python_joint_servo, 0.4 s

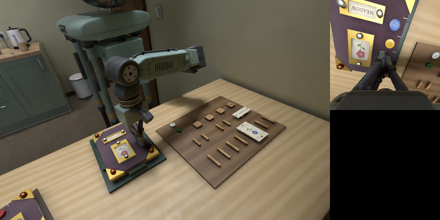R joints -29 108 72 108 -112 -101 91, 610 -211 920, 1 -1 -100, -10 99 -1, 0. Torso joints 544. Base. Camera 1003 -375 1324, -66 48 -58, 64 76 -10
arm.servo_j([-0.503, 1.877, 1.254, 1.878, -1.962, -1.758, 1.580])
arm.gripper.move(0.000)
torso.move(0.544)
base.move(0.000, 0.000, 0.000)

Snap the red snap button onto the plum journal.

arm.servo_j([-0.502, 1.894, 1.246, 1.861, -1.985, -1.769, 1.586])
torso.move(0.543)
